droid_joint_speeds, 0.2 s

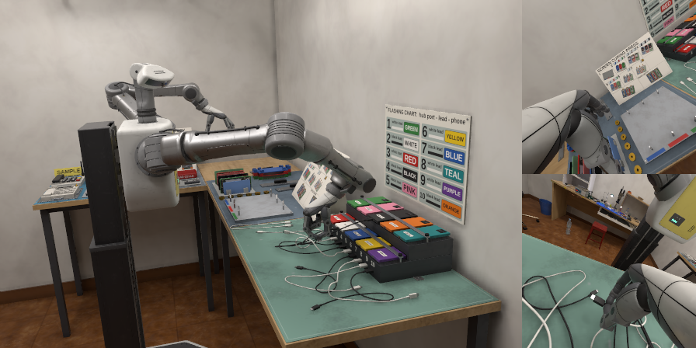R joints 90 57 -116 75 -49 89 38, 548 -309 89, -1 -14 -99, -97 26 -3, 0, tips 19 44 122, 19 60 124, 7 48 68, -11 45 61. L joints 78 139 -73 129 -70 52 -170, 356 449 333, 0 0 -100, -100 0 0, 104, tips 9 10 133, 25 -112 135, 6 -113 135, -11 -113 131. Torso joints 712. Base. Camera 86 -1536 633, 22 95 -24, 97 -24 -5

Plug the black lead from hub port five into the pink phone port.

[0.28, -0.03, 0.07, 0.01, -0.10, 0.38, -0.25, 1.00, 0.000, 0.000, 0.000, 0.000, 0.000, 0.000, 0.000, 0.000, 0.000, 0.000, 0.013, -0.006, 0.00, 0.00, 0.00, 0.00, 0.00, 0.00, 0.00, 0.00, 0.000, 0.000, 0.000, 0.000, 0.000, 0.000, 0.000, 0.000, 0.000, 0.000, 0.000, 0.000, 0.001, 0.000, 0.000, 0.00]
